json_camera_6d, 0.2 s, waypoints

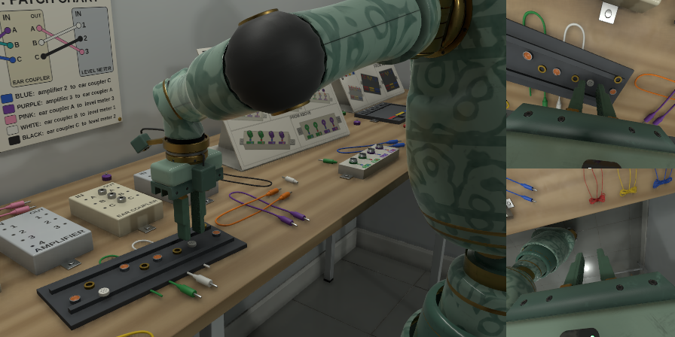R 606 -252 1274, -1 94 35, 62 -27 73, 25. L -99 96 792, 1 94 34, 62 -27 73, 21. Base. Camera 405, 0 -94 -35
{"right": {"position": [0.606, -0.252, 1.274], "rotation": [-0.781, -0.225, 0.583, 0.625, -0.265, 0.734], "gripper": 0.025}, "left": {"position": [-0.099, 0.096, 0.792], "rotation": [-0.782, -0.207, 0.588, 0.624, -0.273, 0.733], "gripper": 0.021}, "base": [0.000, 0.000, 0.000]}

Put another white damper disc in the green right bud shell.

{"right": {"position": [0.606, -0.252, 1.274], "rotation": [-0.781, -0.225, 0.583, 0.625, -0.265, 0.734], "gripper": 0.025}, "left": {"position": [-0.099, 0.106, 0.796], "rotation": [-0.782, -0.201, 0.590, 0.623, -0.268, 0.735], "gripper": 0.018}, "base": [0.000, 0.000, 0.000]}
